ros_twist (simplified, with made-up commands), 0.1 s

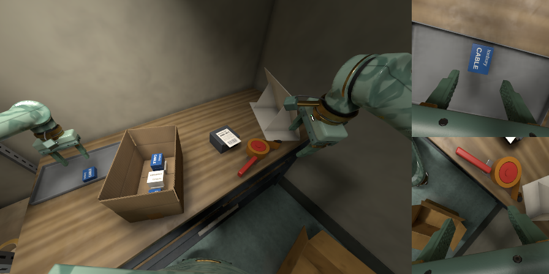R 425 -254 282, 27 -1 -96, 96 0 27, 80. L 434 559 112, -11 -7 -99, -54 84 0, 63. Base. Head 3 45. Camera 127 4 579, 71 4 -71, 5 -100 0

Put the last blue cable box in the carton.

right_twist: {linear: {x: 0.000, y: 0.000, z: 0.000}, angular: {x: 0.00, y: 0.00, z: 0.00}}
right_gripper: {position: 0.080}
left_twist: {linear: {x: -0.035, y: -0.023, z: -0.172}, angular: {x: 0.00, y: 0.01, z: 0.03}}
left_gripper: {position: 0.063}
cmd_vel: {linear: {x: 0.000, y: 0.000}, angular: {z: 0.00}}
head: {pan: 0.00, tilt: 0.00}
